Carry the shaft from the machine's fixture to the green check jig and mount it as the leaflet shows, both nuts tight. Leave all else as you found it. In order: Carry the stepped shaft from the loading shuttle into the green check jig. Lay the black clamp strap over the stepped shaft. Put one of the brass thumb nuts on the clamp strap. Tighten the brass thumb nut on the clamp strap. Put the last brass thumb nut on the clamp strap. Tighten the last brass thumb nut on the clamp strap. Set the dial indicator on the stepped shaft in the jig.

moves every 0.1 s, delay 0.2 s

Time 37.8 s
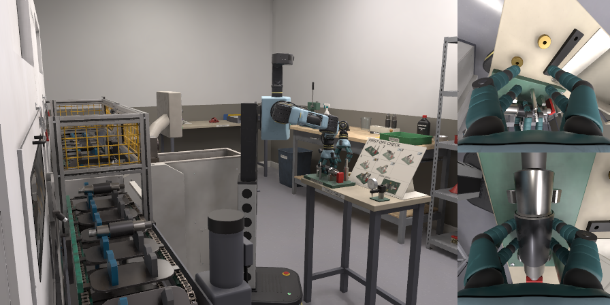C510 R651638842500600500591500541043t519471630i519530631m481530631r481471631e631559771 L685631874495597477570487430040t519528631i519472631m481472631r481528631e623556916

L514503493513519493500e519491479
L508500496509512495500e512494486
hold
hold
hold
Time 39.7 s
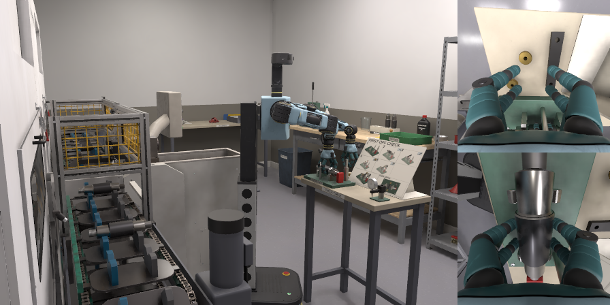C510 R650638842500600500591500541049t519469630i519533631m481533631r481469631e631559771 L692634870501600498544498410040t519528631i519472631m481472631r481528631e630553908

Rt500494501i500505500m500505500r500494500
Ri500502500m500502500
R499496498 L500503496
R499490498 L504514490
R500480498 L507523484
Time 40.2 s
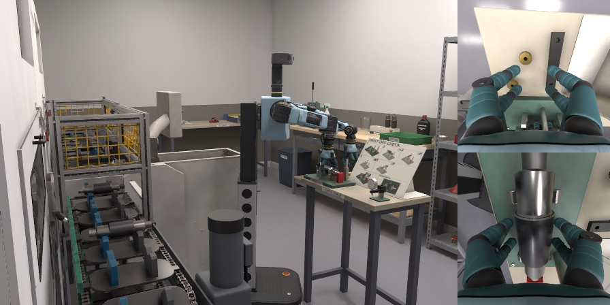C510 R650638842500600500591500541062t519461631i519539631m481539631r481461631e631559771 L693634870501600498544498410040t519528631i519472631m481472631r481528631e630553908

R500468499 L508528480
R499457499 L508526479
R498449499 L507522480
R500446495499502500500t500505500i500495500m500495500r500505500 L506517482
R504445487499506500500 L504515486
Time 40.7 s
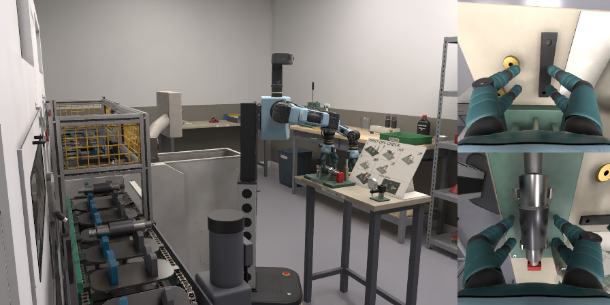C510 R651626842500600501591500541062t519461631i519539631m481539631r481461631e633553769 L696644863500600498544499410040t519528631i519472631m481472631r481528631e635558899

R509451476500511500500t500505500r500505500 L503513489
R515465462500517500500t500505500i500495500m500495500r500505500 L501512492
R520479452500522500500t500504499i500494499m500494499r500506499 L501510494
R522490447500524500500t500502500i500497500m500497500r500502500
R523495445500525500500t500506499i500491499m500491499r500509499 Lt500494500i500506500m500506500r500494500
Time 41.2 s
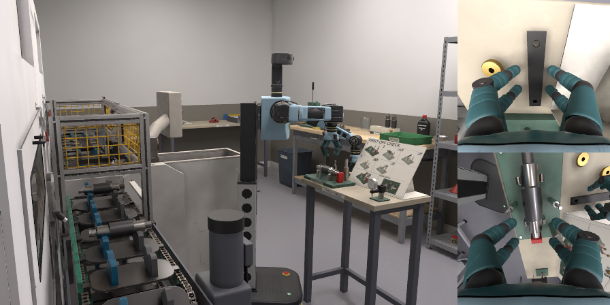C510 R654610834501600501596499529050t519467631i519534631m481534631r481467631e635545761 L698650859500600498544498410040t519528631i519472631m481472631r481528631e636562893

R523498445500526500500t500500501i500500501m500500501r500499500
R523499445500526500500t500499500i500501500m500501500 Lt500494500
R523500445500526500500 L498499500t500494500i500506500m500506500r500494500
R523500445500525500500t500499500 Lt500494500i500506500m500506500r500494500
R524500445500525500500 Lt500494500i500506500m500506500r500494500
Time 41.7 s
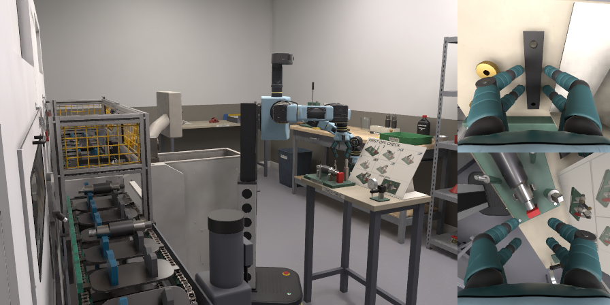C510 R664608813501600501600499494045t519469631i519530631m481530631r481470631e636543743 L698651859501600498544498410029t519522631i519477631m481477631r481523631e636563892

R523500445500525500500 Lt500499500i500506500m500506500r500494500
R523499445500526500500 Lt500496498i500506498m500506498r500495498
R523499445500526500500 Lt500490496i500515494m500515494r500486494
R523499445500526500500 Lt500484493i500523489m500523489r500477489
R523500445500525499500 Lt500483493i500524489m500524489r500475489
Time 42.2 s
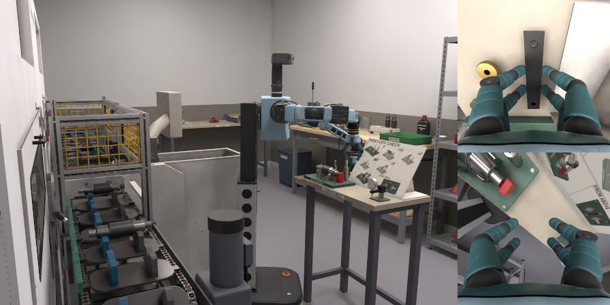C510 R674608789502600501590499457046t519469631i519531631m481531631r481469631e631543725 L698651859501600498544498410020t519518631i519482631m481482631r481519631e636563892

R523500445500525499500 Lr500476489
R523500446500525499500
R523499446500526500500
R523500446501526500500
R523501445501526500500
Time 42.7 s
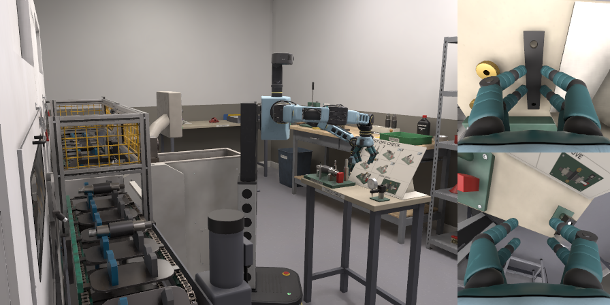C510 R684608767502600501570499428046t519469631i519531631m481531631r481469631e626543715 L698651859501600499544498410019t519517631i519482631m481482631r481518631e636563892

R522506449501524499500
R519516455500521499500
R514520466500516499500
R507516479
hold
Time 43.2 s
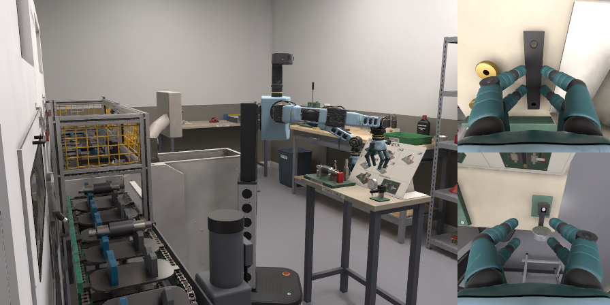C510 R692611749503600502546501411046t519469631i519531631m481531631r481469631e624544711 L698651858501600499544498410019t519517631i519482631m481482631r481518631e636563892

R500503497
hold
hold
hold
hold
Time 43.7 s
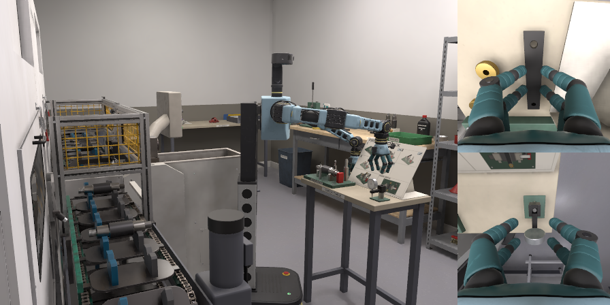C510 R694615746503600502541500409046t519469631i519531631m481531631r481469631e624546711 L698651858501600498544498410019t519517631i519482631m481482631r481518631e636563892

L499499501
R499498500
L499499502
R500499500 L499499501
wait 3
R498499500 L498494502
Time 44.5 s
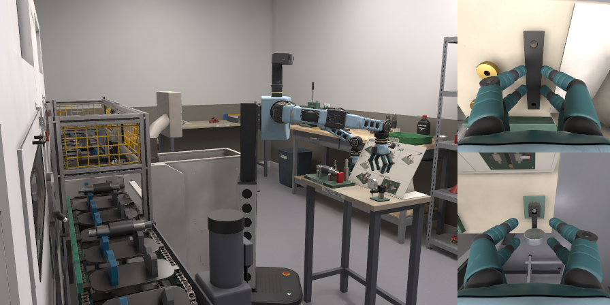C510 R694614746503600502541500409046t519469631i519531631m481531631r481469631e624546711 L698651859501600499544498410019t519517631i519482631m481482631r481518631e636563892

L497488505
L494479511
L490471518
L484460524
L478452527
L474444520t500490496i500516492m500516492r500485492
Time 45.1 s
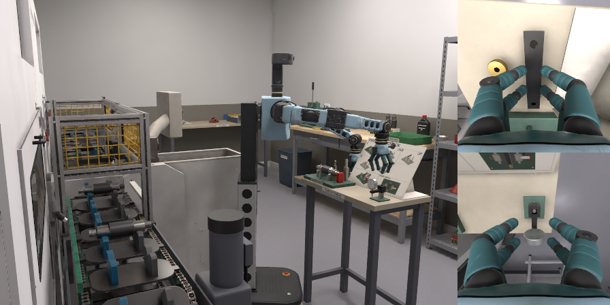C510 R694614746503600502541500409046t519469631i519531631m481531631r481469631e624546711 L697647861501600499544498410019t519517631i519482631m481482631r481518631e635560897

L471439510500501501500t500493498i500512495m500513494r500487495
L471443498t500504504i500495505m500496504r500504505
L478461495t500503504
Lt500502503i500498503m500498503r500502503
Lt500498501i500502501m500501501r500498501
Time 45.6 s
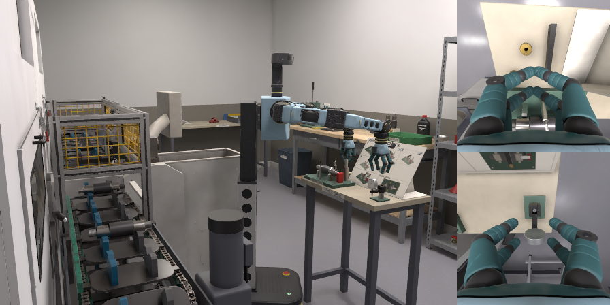C510 R694614746503600502541500409046t519469631i519531631m481531631r481469631e624546711 L688625868502600498543498410000t519507628i519495628m481494628r481506628e627549913

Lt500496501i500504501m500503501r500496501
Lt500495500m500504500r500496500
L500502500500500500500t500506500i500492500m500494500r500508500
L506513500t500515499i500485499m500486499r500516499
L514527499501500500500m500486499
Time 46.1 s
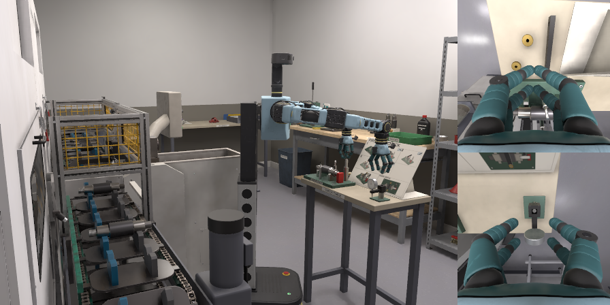C510 R694614746503600502541500409046t519469631i519531631m481531631r481469631e624546711 L685621867501600499543498410000t519507632i519493632m481492631r481506632e626547914

L520538499i500490500m500490500r500510500
L523543498501500500500
L521541495501500500500
L517536492
L512529488
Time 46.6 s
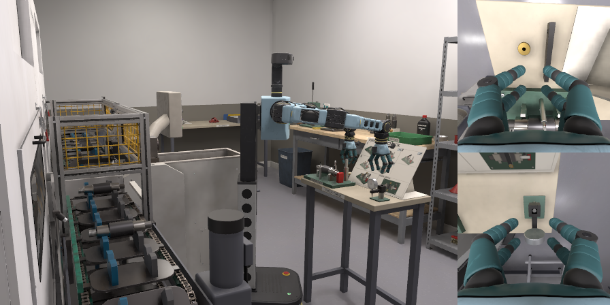C510 R694614746503600502541500409046t519469631i519531631m481531631r481469631e624546711 L691631867500600499543499410026t519522631i519479631m481479631r481521631e630552908

L509524486
L506520487
L503517490
L502515493
L501514496
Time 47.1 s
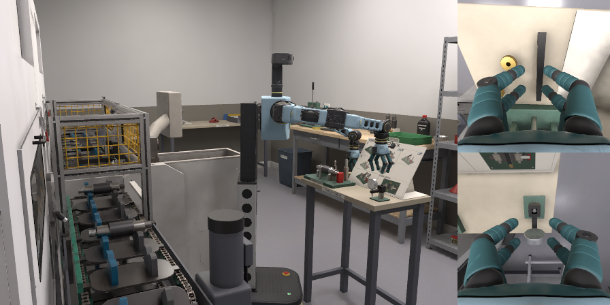C510 R694614746503600502541500409046t519469631i519531631m481531631r481469631e624546711 L696644862499600500543500410027t519522631i519479631m481478631r481521631e635559897

L499510498
L499505499
hold
hold
hold
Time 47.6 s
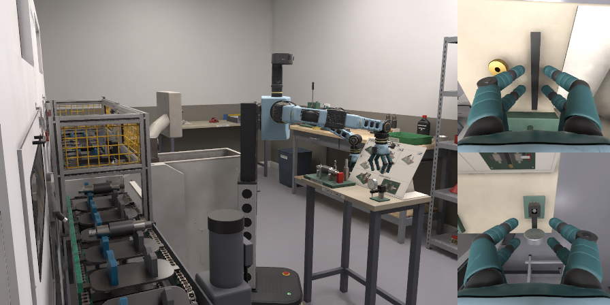C510 R694614746503600502541500409046t519469631i519531631m481531631r481469631e624546711 L697648861500600500543500410027t519522631i519479631m481478631r481521631e635561895

Lt500496500i500505500m500505500r500495500
hold
Lt500496500i500505500r500495500
Lt500496500i500506500m500505500r500495500
Lt500496500i500505500m500505500r500495500
Lt500496500i500505500r500495500
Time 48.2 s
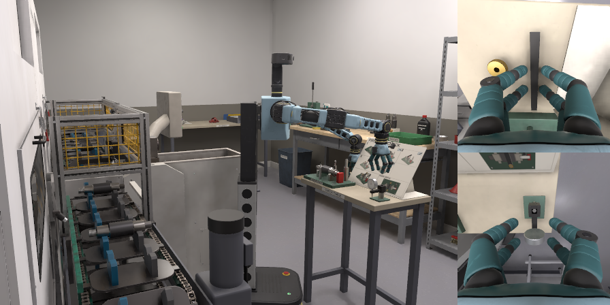C510 R694614746503600502541500409046t519469631i519531631m481531631r481469631e624546711 L697648861500600500543500410019t519518631i519483631m481483631r481517631e635561895

Lt500496500i500506500m500505500r500495500
Lt500496500i500505500m500505500r500499500
Lt500498500i500501499r500500499
Lt500497499i500507497m500505498r500492497
Lt500491496i500516492m500513493r500482492
Lt500485492i500524487m500521488r500474487
